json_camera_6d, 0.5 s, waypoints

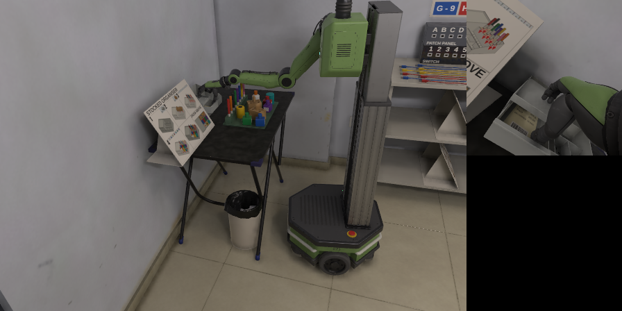R -153 -326 2089, -33 73 60, -89 -45 6, 70, tips 15 5 125, 24 89 126, 6 89 125, -10 40 66. Base. Camera 1628, -6 -85 -53
{"arm": {"position": [-0.153, -0.326, 2.089], "rotation": [-0.313, 0.519, -0.795, -0.891, -0.451, 0.055], "gripper": 0.070, "thumb": [0.015, 0.005, 0.125], "index": [0.024, 0.089, 0.126], "middle": [0.006, 0.089, 0.125], "ring": [-0.010, 0.040, 0.066]}, "base": [0.000, 0.000, 0.000]}

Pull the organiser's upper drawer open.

{"arm": {"position": [-0.114, -0.320, 2.075], "rotation": [-0.300, 0.517, -0.801, -0.881, -0.472, 0.026], "gripper": 0.070, "thumb": [0.015, 0.004, 0.124], "index": [0.024, 0.089, 0.126], "middle": [0.006, 0.090, 0.125], "ring": [-0.010, 0.040, 0.066]}, "base": [0.000, 0.000, 0.000]}
